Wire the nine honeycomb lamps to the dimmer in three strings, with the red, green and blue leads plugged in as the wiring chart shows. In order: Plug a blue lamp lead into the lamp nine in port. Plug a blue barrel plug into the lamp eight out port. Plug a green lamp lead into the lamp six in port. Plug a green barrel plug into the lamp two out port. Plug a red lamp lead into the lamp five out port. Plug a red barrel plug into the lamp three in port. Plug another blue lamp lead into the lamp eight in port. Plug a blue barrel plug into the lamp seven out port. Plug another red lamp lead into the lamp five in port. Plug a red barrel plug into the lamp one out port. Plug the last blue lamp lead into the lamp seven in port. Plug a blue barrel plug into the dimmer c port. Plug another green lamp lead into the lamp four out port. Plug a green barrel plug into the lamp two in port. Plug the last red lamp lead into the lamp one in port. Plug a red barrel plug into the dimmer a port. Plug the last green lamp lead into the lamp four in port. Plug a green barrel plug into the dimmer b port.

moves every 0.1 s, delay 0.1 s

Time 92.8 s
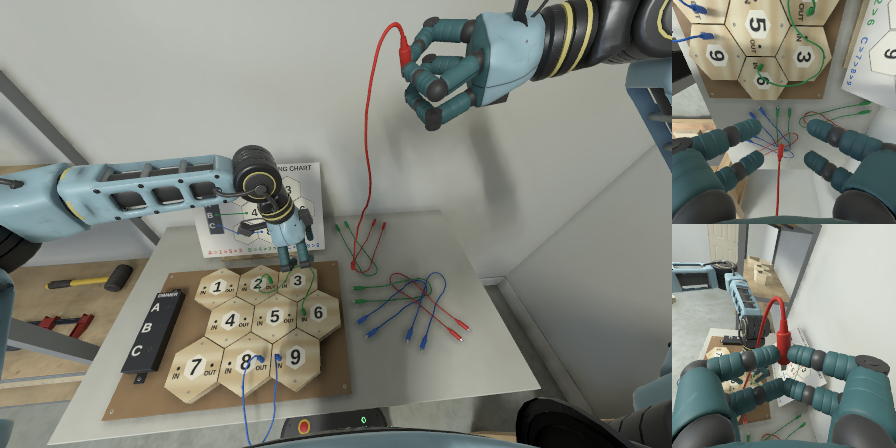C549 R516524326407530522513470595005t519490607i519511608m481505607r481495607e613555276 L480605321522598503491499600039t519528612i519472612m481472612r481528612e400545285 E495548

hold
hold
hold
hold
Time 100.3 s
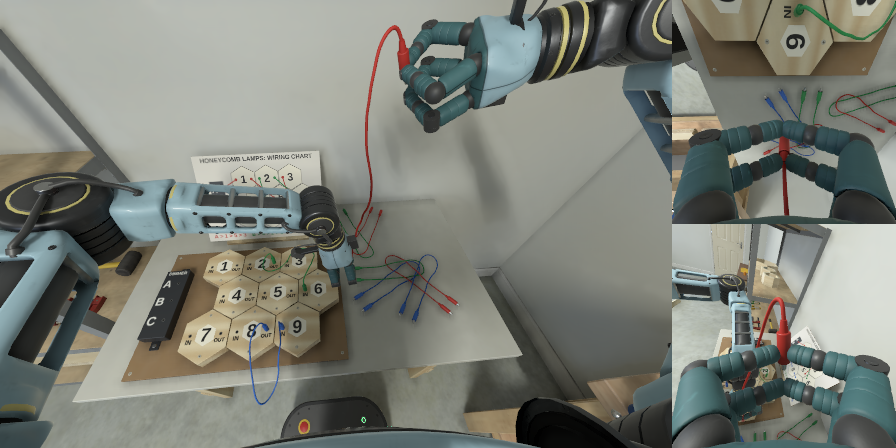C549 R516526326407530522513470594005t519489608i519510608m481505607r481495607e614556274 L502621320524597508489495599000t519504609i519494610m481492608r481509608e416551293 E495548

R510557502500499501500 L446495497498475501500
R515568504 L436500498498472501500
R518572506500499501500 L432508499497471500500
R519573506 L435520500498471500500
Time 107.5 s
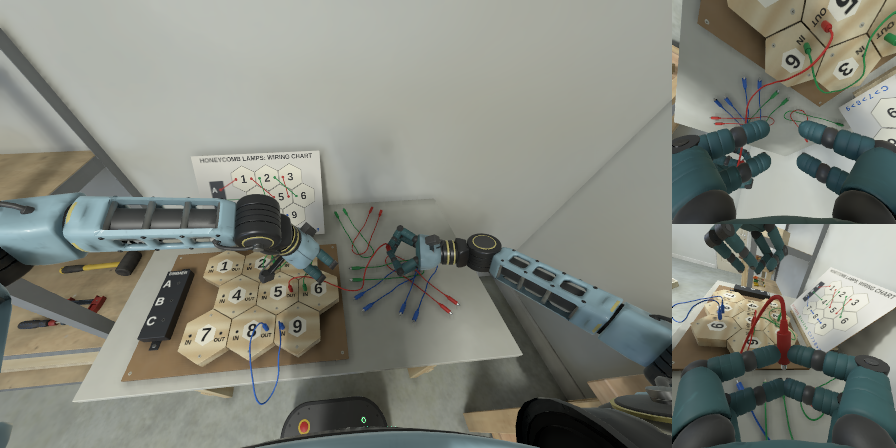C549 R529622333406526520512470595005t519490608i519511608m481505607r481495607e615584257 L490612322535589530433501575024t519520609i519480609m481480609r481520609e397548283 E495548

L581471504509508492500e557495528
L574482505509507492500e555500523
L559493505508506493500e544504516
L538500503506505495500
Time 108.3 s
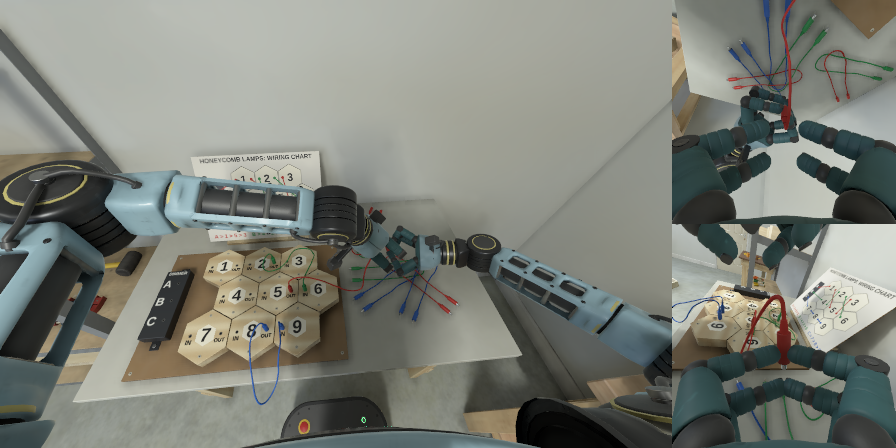C549 R529623333406526520512470595005t519490608i519511608m481505607r481495607e614584257 L523604325548580536443497582024t519520609i519480609m481480609r481520609e422548295 E495548

hold
L502507501500500499500
L504515503500500498500
L506523506500500497500
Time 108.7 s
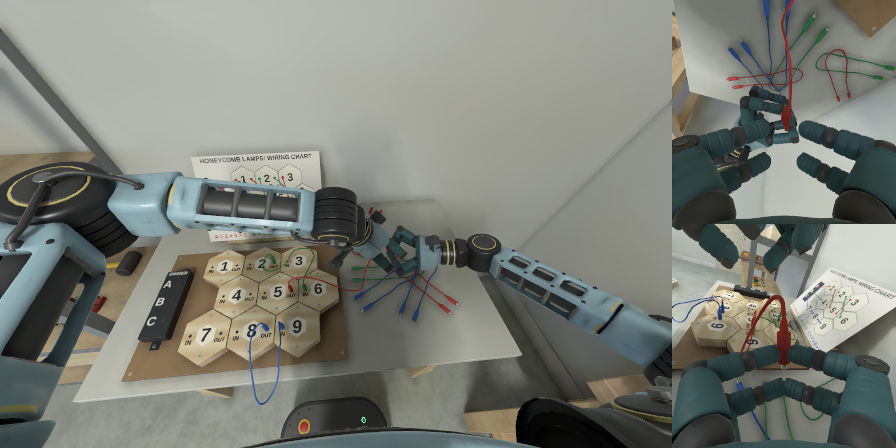C549 R529623333406526520512470595005t519490608i519511608m481505607r481495607e614584257 L524605325548580536443498582024t519520609i519480609m481480609r481520609e422548295 E495548

L507527507500500497500
L506525506
L505520504500500498500
L503512503
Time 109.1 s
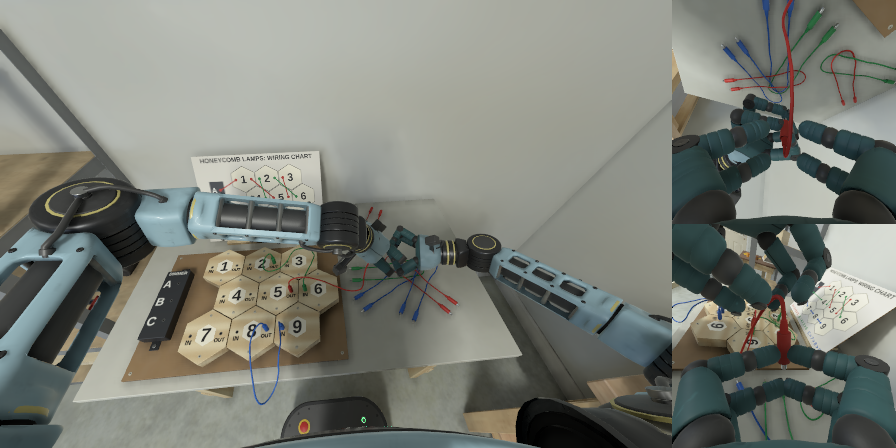C549 R529623333406526520512470595005t519490608i519511608m481505607r481495607e614584257 L527614328550579536443500582024t519520609i519480609m481480609r481520609e425555296 E495548

L502507501
hold
hold
hold
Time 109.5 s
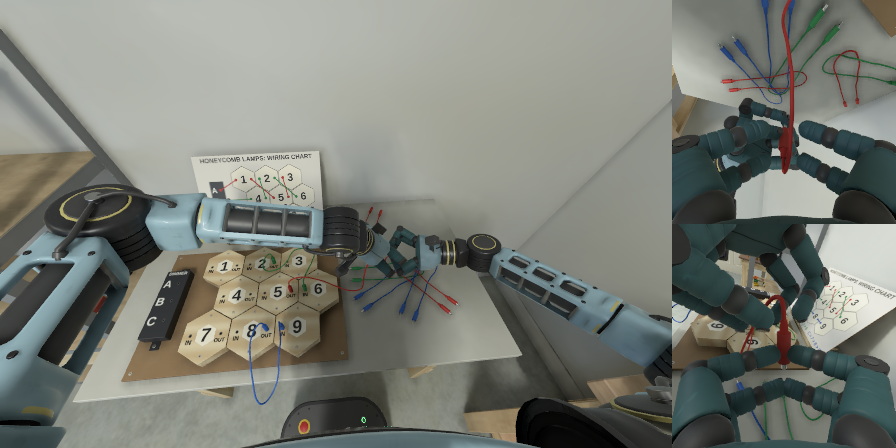C549 R529623333406526520512470595005t519490608i519511608m481505607r481495607e614584257 L527616329551578536443500582024t519520609i519480609m481480609r481520609e425557296 E495548

hold
L499501499499500501500t500495500i500505500m500505500r500495500
L500503499
Lt500495500i500505500m500505500r500495500e505498501
Lt500495500i500505500m500505500r500495500
L499500499t500495500i500505500m500505500r500495500
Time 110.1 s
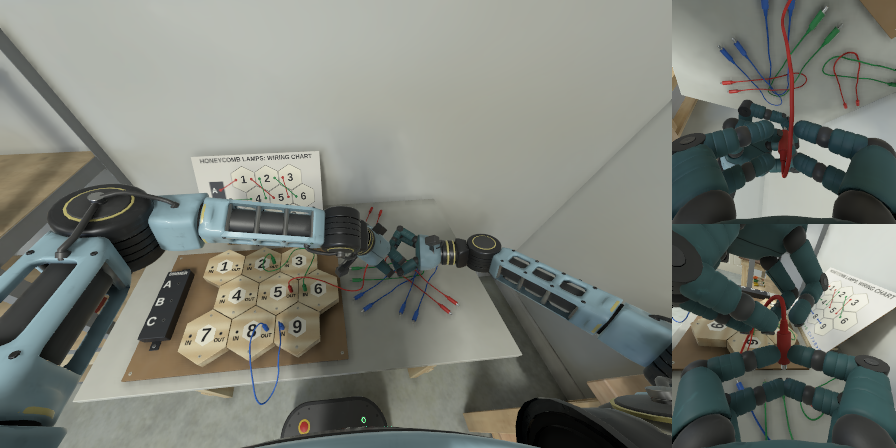C549 R529623333406526520512470595005t519490608i519511608m481505607r481495607e614584257 L528617329550579535443500582014t519515609i519485609m481485609r481515609e426556296 E495548

Lt500495500i500505500m500505500r500495500
Lt500495500i500505500m500505500r500495500
Lt500495500i500505500m500505500r500495500
Lt500495500i500505500m500501500r500495500
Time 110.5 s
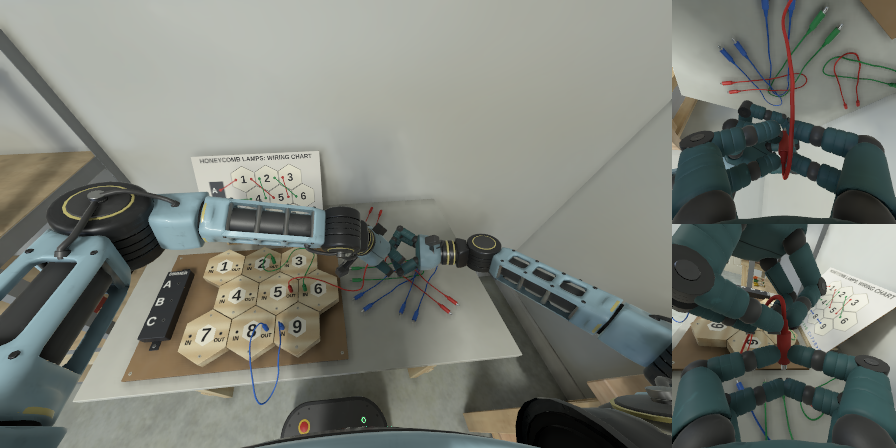C549 R529623333406526520512470595005t519490608i519511608m481505607r481495607e614584257 L528617329550579535443501582001t519508609i519491609m481490610r481510609e426556296 E495548

Lt500495500i500505500r500500499
Lt500495500i500505500m500500499r500501499
R499499499 Lt500495499i500506499
Li500507498
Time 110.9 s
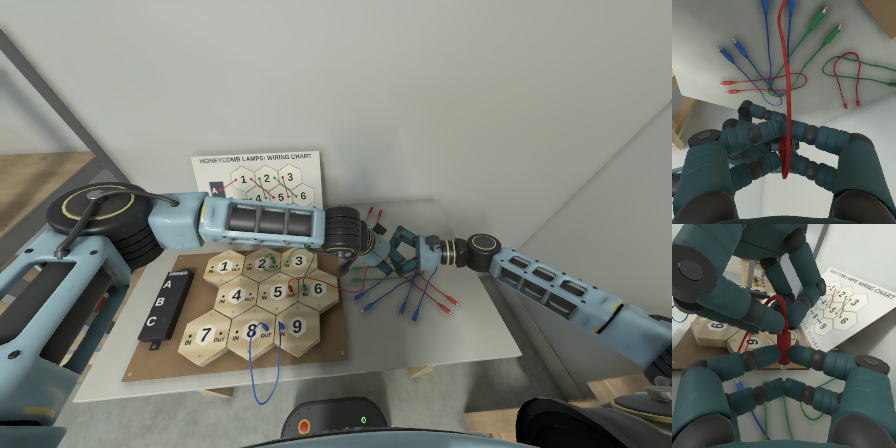C549 R529623333406526520512470595005t519490608i519511608m481505607r481495607e614584257 L528617329550579535443500582000t519505611i519493611m481490610r481510610e426556296 E495548

Lt500497496i500505495m500504497r500496498
Lt500495495i500508493m500507496r500493496
Lt500493494i500510491m500509495r500491495
Lm500508495
R499499499500498499500t500504498i500494496m500495496r500505496
R499499498498493498500t500500501i500499500m500499500r500499500
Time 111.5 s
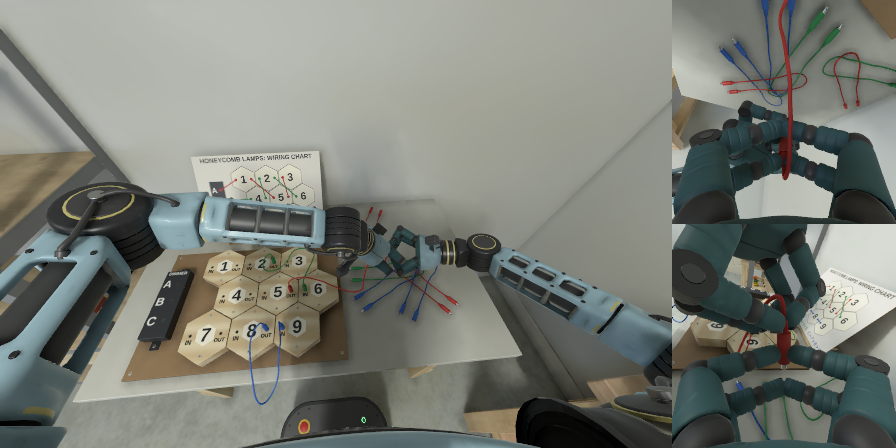C549 R529623333406526520512470595005t519490608i519511608m481505607r481495607e614584257 L528617329550579535443500582000t519504610i519494611m481491609r481508609e426556296 E495548

R499500498497492497500t500498500i500502500m500502500r500498500
R499500499498494498500t500496499i500504499m500504500r500496500
Rt500491499i500509499m500512500r500489500
Rt500490500i500510500m500512501r500489501
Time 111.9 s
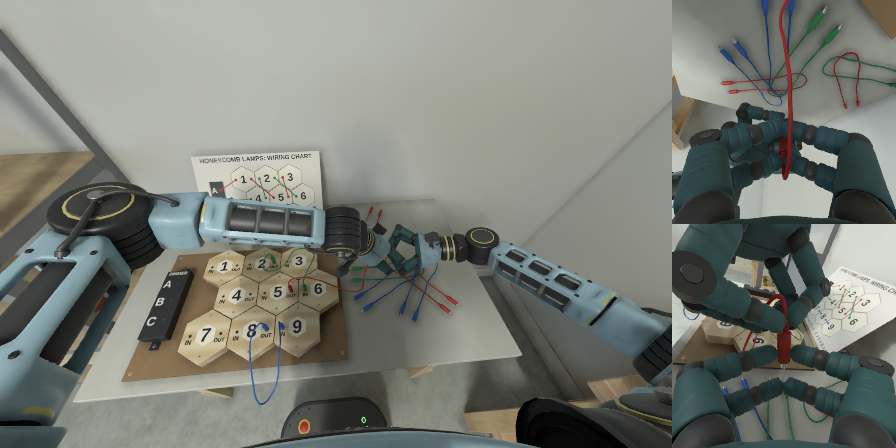C549 R529623333405529512504472596012t519486608i519514608m481508608r481491608e613584260 L528617329550579535443500582000t519504610i519494611m481491609r481508609e426556296 E495548

R500499498t500495501i500505501r500491501
Rt500500501i500501501
hold
R499499499t500501500m500501500
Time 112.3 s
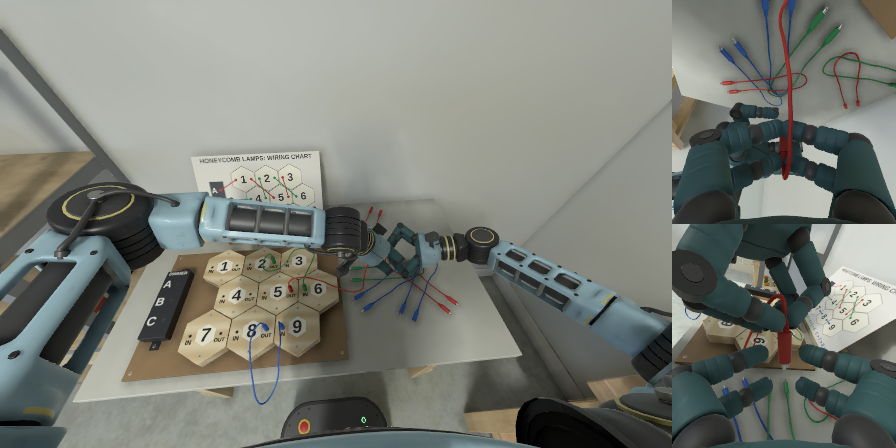C549 R529623333405529512504472596024t519480609i519520609m481519609r481481609e613584260 L528617329550579535443500582000t519504610i519494611m481491609r481508609e426556296 E495548

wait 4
R498499498
hold
hold
hold
R506497498 L489498499498497502500
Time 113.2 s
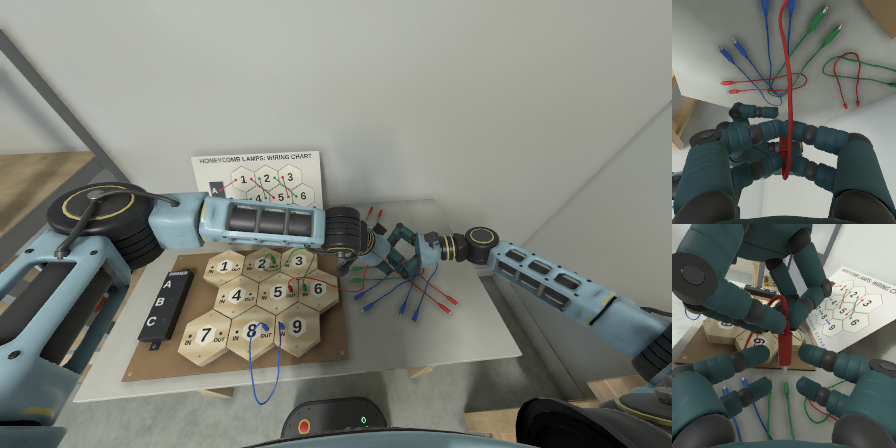C549 R529623333405529512504472596024t519480609i519520609m481520609r481480609e613584260 L528617329550579535443500582000t519504610i519494611m481491609r481508609e426556296 E495548

R514495497 L477496501495494504500
R527491495 L458495505492490506500
R536490492497501499500e508490493 L442496509490488506500e466489491
R535499481482507492500e518464486 L431498512490488506500e459489487
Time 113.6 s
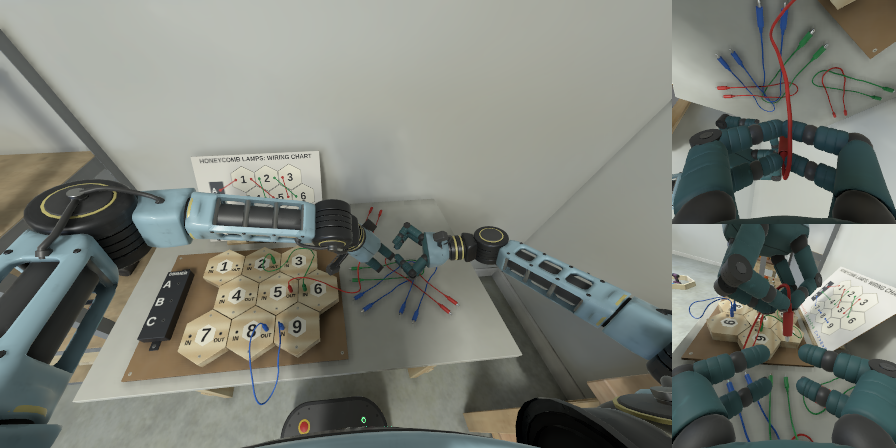C549 R535621332405529512504472596024t519480609i519520609m481520609r481480609e615582258 L519616330544583534437502577000t519504610i519494611m481491609r481508609e423554295 E495548

R527512468464514484500 L426500514491488506500
R519521461454520480500 L425504515491489507500
R515523462453523479500 L425509516492489507500
R513522467457525480500 L427514517492489507500
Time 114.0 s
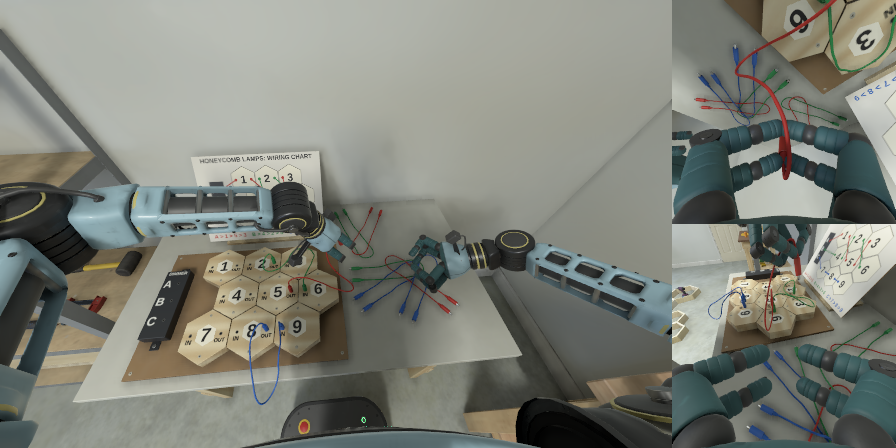C549 R545627321415552511522515597024t519480609i519520609m481520609r481480609e622565252 L492617336533590529425505566000t519504610i519494611m481491609r481508609e405552289 E495548

R511521472462526480500 L428519518493488507500
R509520476466527481500 L431526518493488507500e479505487
R507519479469528482500 L436534516493487507500
R506518481472529482500 L445545513493487508500
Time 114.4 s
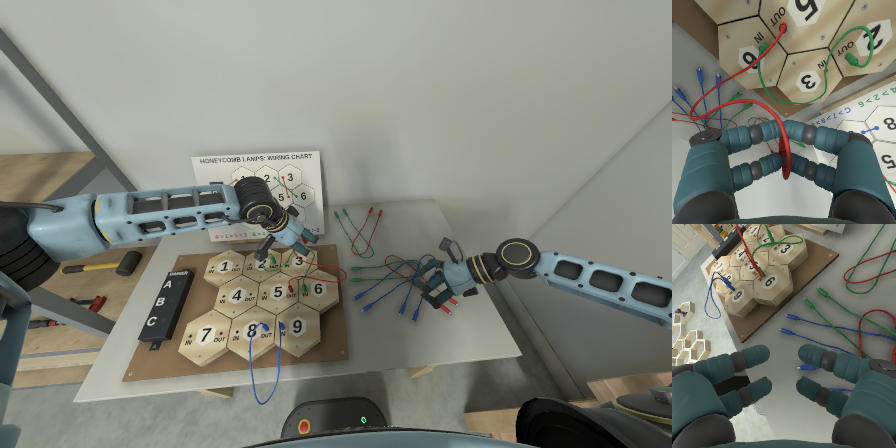C549 R549635312432573508555543572024t519480609i519520609m481520609r481480609e623559251 L469626342522594525417505555000t519504610i519494611m481491609r481508609e397554284 E495548

R505518483474529482500 L455552511494487508500
R505518485476531482500 L470549507495489507500
R504518487478533481500 L483539503497492505500
R504519488480536480500 L493524500
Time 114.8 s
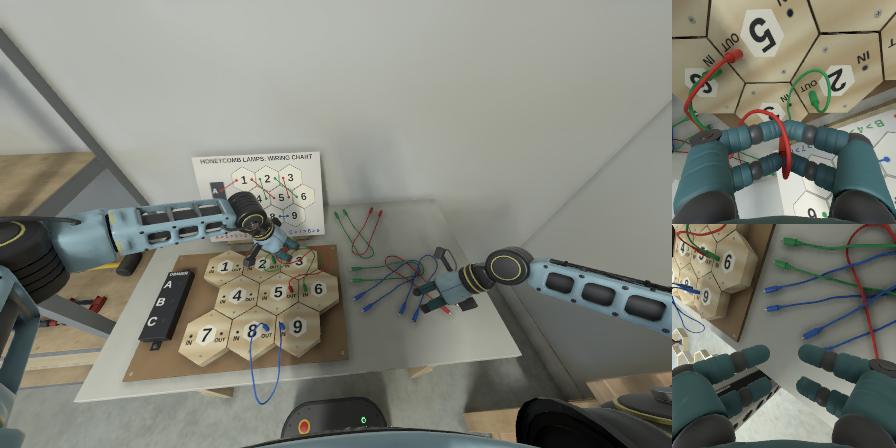C549 R551642307451587505583545535024t519480609i519520609m481520609r481480609e623561251 L457642345512597521410502544000t519504610i519494611m481491609r481508609e399560284 E495548

R503520488481538479500
R502521490483542477500 L499504499500499501500
R501522492485544476500
R500519495489540478500
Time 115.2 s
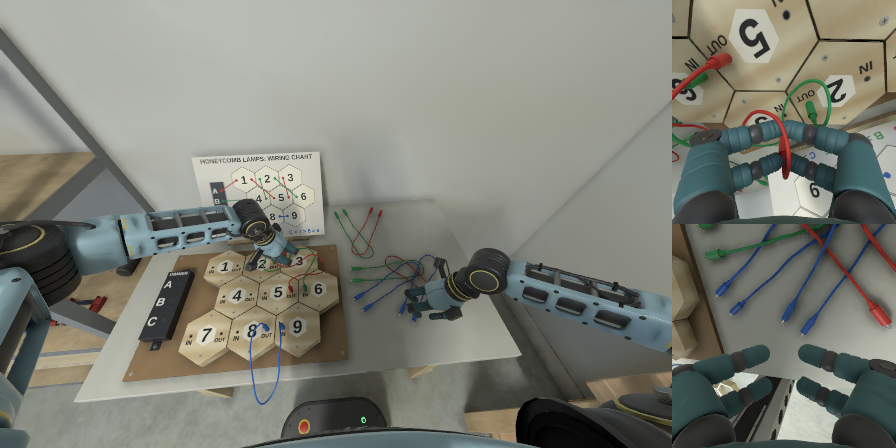C549 R552649304476597501596524485024t519480609i519520609m481520609r481480609e620571255 L456645346510597520409500542000t519504610i519494611m481491609r481508609e400562285 E495548

R498515497493532482500e482546508
R497512498496525485500e474563490 Le500498502
R499510497497520489500e471566479
R502508496498516491500e471556476
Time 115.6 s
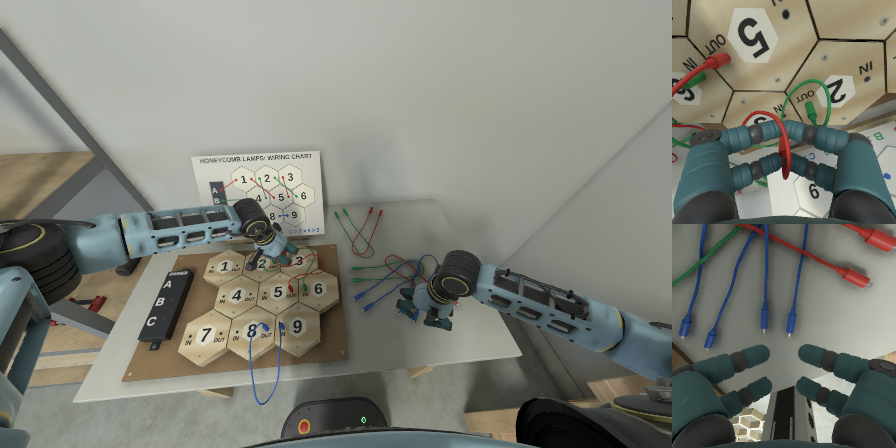C549 R552653303493600500590506456024t519480609i519520609m481520609r481480609e616583256 L456645345510597520409500542000t519504610i519494611m481491609r481508609e400561285 E495548

Re480534484
R501502498499505497500
R500501499 L500499499
R500500499
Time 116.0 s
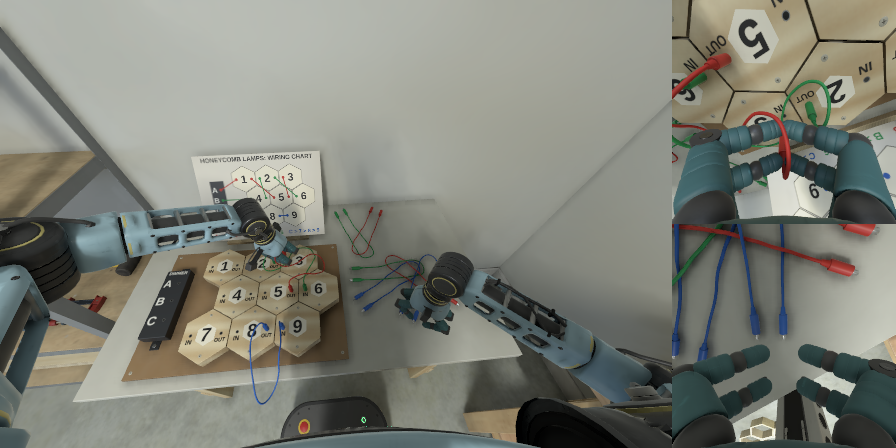C549 R553654303499600499584500446024t519480609i519520609m481520609r481480609e609596250 L456645346510597520409500542000t519504610i519494611m481491609r481508609e400560285 E495548

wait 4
R500500499
hold
hold
L501501499
L505507497501500501500
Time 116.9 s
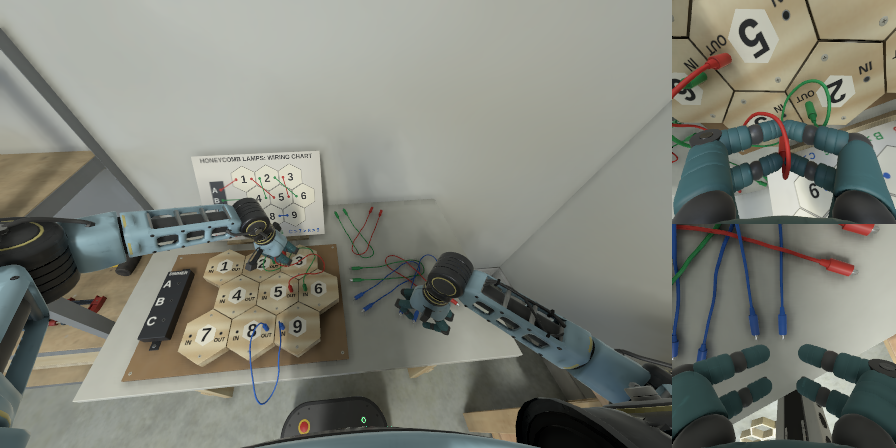C549 R553654302499600498584500446024t519480609i519520609m481520609r481480609e608597250 L456644345510597520409500542000t519504610i519494611m481491609r481508609e400560285 E495548

L509514496502500503500
L508518496
L505519497
L502515498
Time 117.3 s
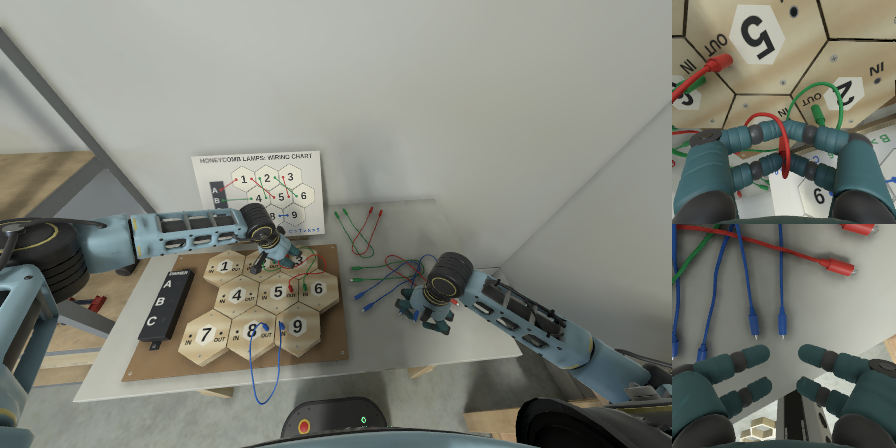C549 R553654303499600498584500446024t519480609i519520609m481520609r481480609e608597250 L458648345508597522409498542000t519504610i519494611m481491609r481508609e402562287 E495548

L498509499501500500500
L493504502
L487501506
L482500508
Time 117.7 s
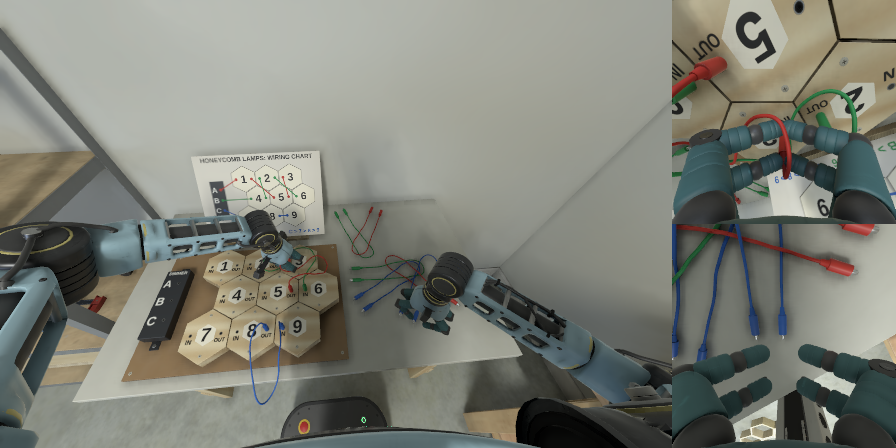C549 R553654302499600498584500446024t519480609i519520609m481520609r481480609e608597250 L458652345507597522409497542000t519504610i519494611m481491609r481508609e403564287 E495548

L480500509
L480500509
L480499510
L480499510
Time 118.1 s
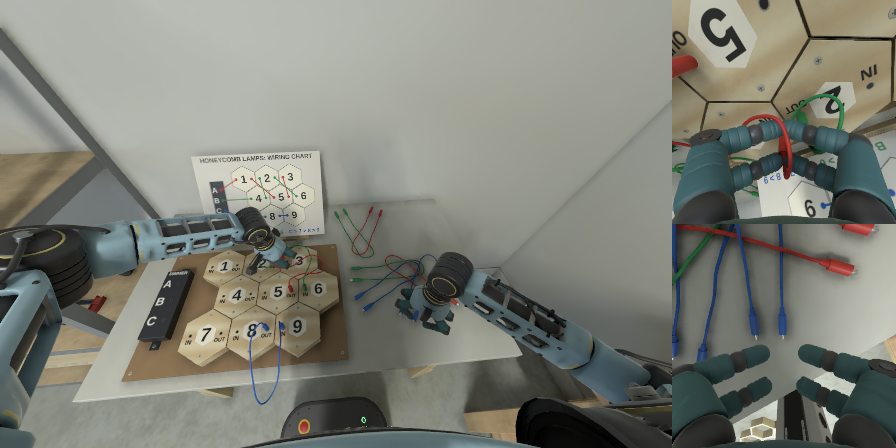C549 R553654303499600498584500446024t519480609i519520609m481520609r481480609e608597250 L451653348507597522409497542000t519504610i519494611m481491609r481508609e401565285 E495548

L480499509
L486497506
L493495503
L502489498
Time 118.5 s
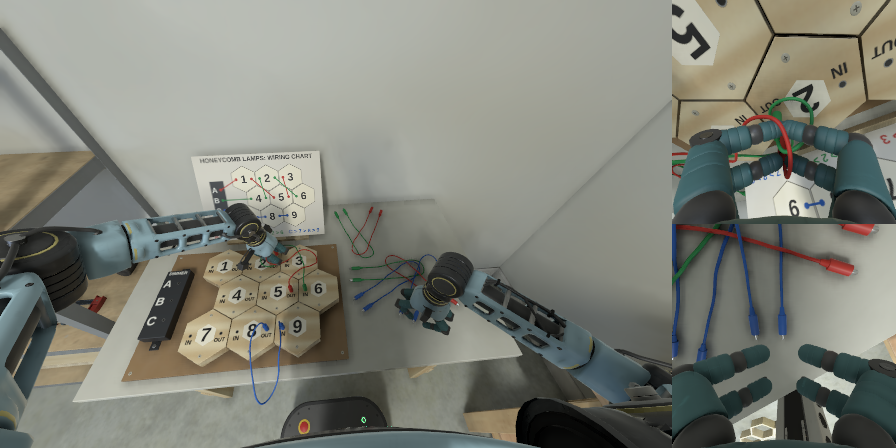C549 R553654303499600498584500446024t519480609i519520609m481520609r481480609e608597250 L446652352507597522409497542000t519504610i519494611m481491609r481508609e400565284 E495548

L509484494
L517482489e501488503
L524483486
L526488485
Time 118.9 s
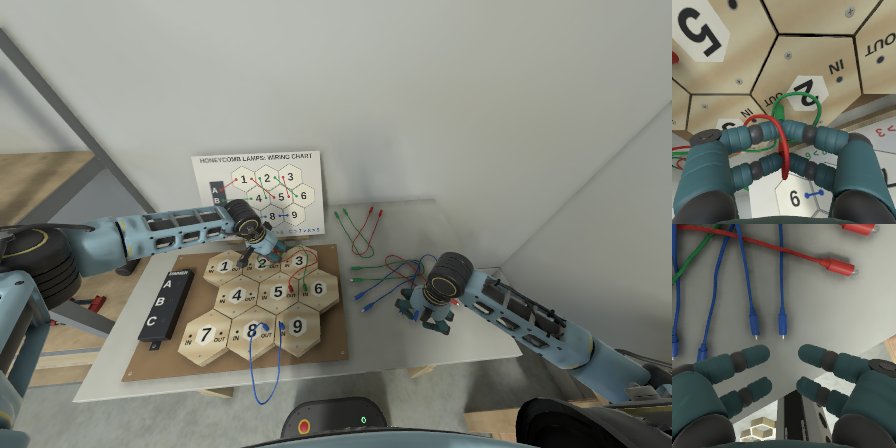C549 R553654302499600498584500446024t519480609i519520609m481520609r481480609e608597250 L449647350507597523409497542000t519504610i519494611m481491609r481508609e400561285 E495548

L523492487
L515496491
hold
hold
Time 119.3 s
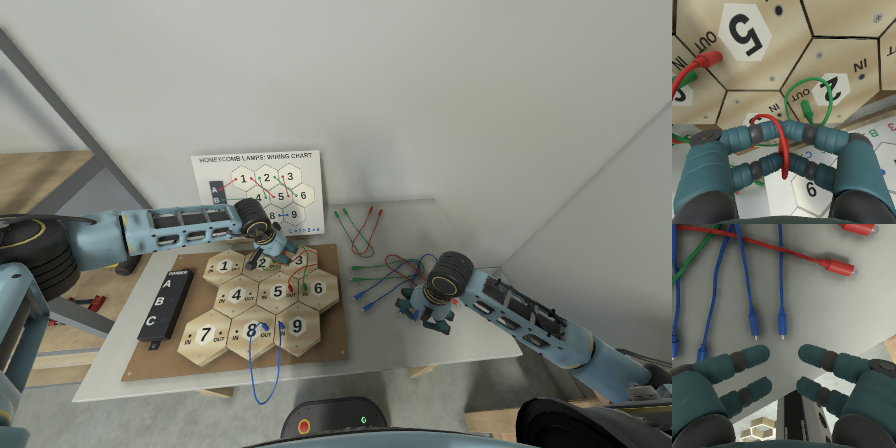C549 R553654303499600498584500446024t519480609i519520609m481520609r481480609e608597250 L456644346507597523409497542000t519504610i519494611m481491609r481508609e401559286 E495548

hold
hold
L500506499
L499512499499500500500
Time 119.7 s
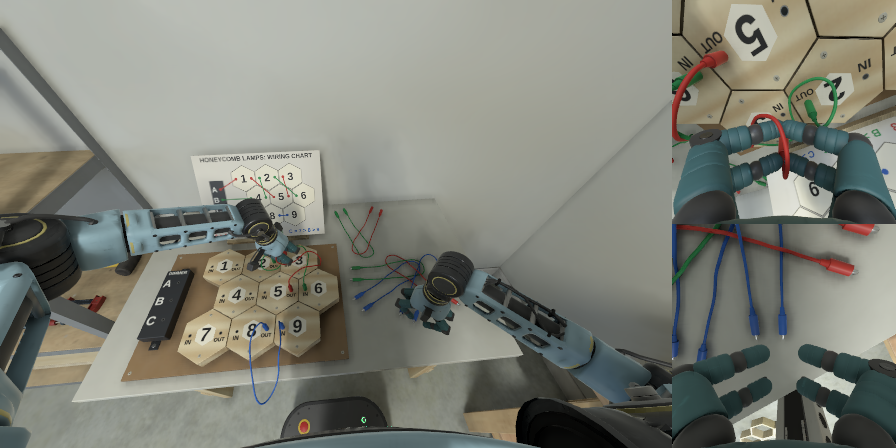C549 R553654303499600498584500446024t519480609i519520609m481520609r481480609e608597250 L456645346507597523409497542000t519504610i519494611m481491609r481508609e401560286 E495548

L499516499
L499515499
L500511499
L500508498
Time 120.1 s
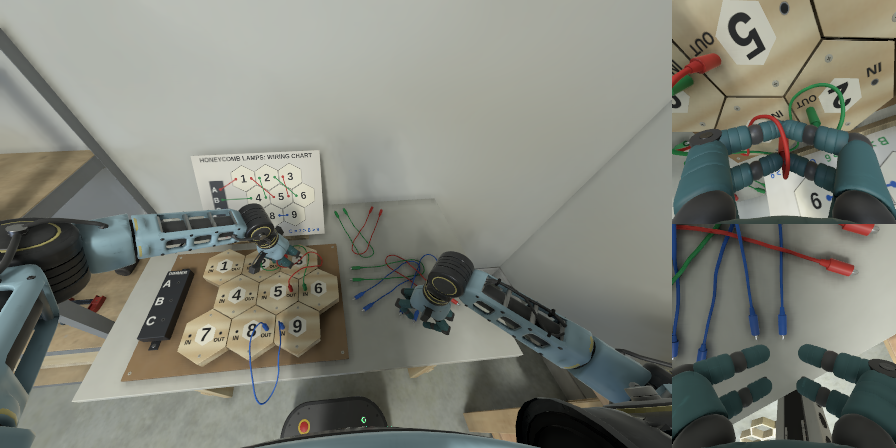C549 R553654302499600498584500446024t519480609i519520609m481520609r481480609e608597250 L456650346507597521409498542000t519504610i519494611m481491609r481508609e402562286 E495548

hold
hold
hold
hold
R500508499e494506495 L500500499
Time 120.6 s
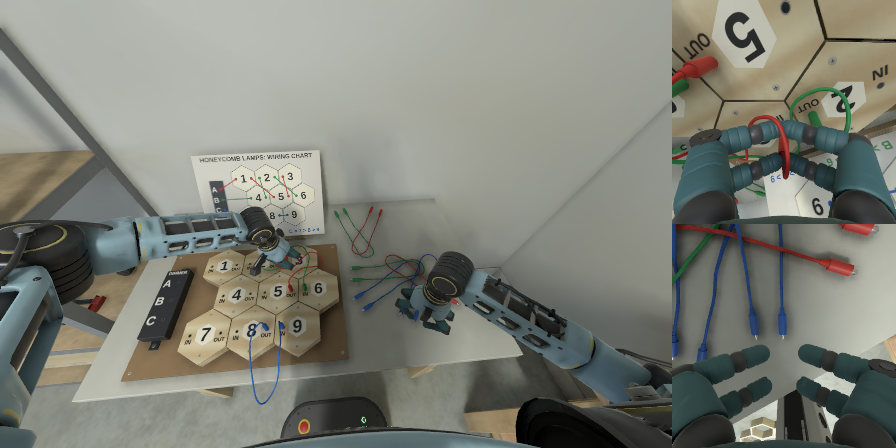C549 R553654302499600498584500446024t519480609i519520609m481520609r481480609e608597250 L456651346507597522409497542000t519504610i519494611m481491609r481508609e403563287 E495548

R500518499500499500500e489513490 L500501499
R500529498e483520484 L500503498
R500536498501499500500e479524481 L500505498
R500535497501499499500e478524481 L500506498
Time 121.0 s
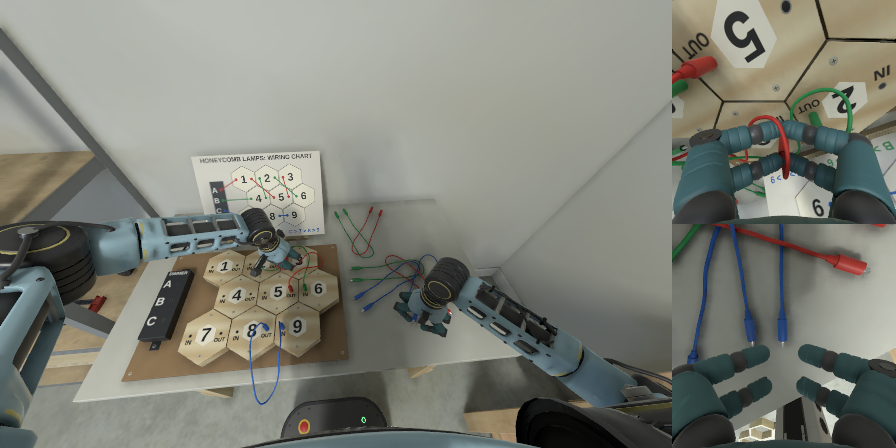C549 R553661303498600498584500446024t519480609i519520609m481520609r481480609e605601247 L456652346507597522409497542000t519504610i519494611m481491609r481508609e403564287 E495548

R500529498t500505500i500495500m500495500r500505500e479520484 L499507499
R500521498e483515488 L499508499
R499514499t500505500i500495500m500495500r500505500e487511491 L499511499
Rt500505500i500495500m500495500r500505500e492507495 L499513499
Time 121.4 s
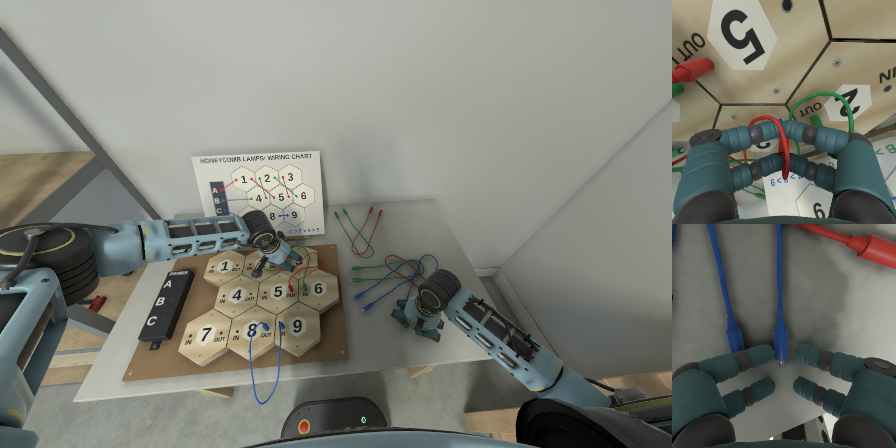C549 R553671303499600499585500447014t519485609i519516609m481515609r481485609e598608241 L456654346507597522409497542000t519504610i519494611m481491608r481508608e403565287 E495548

Rt500505500i500495500m500495500r500505500 L499515499r500493496
Rt500504501i500496501m500495501r500505501 L499515499
R500502500t500499501i500501501m500496501r500504501
Rm500495500r500505500 L499506499t500496497i500506495m500504500r500496500
